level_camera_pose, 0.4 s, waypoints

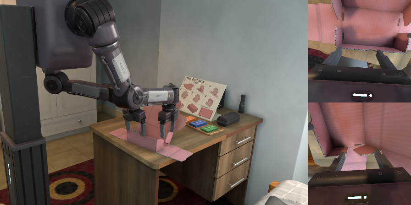R 92 533 1248, 2 100 2, 60 -3 80, 78. L -69 531 1245, 11 98 14, 80 0 -60, 91. Base. Camera 610, 1 29 96, 100 -4 0
R523633562502600502560497580078 L483633561511598514580500440091 B500500500

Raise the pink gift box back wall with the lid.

R521635559498600497560503580076 L483636561510599514580500440090
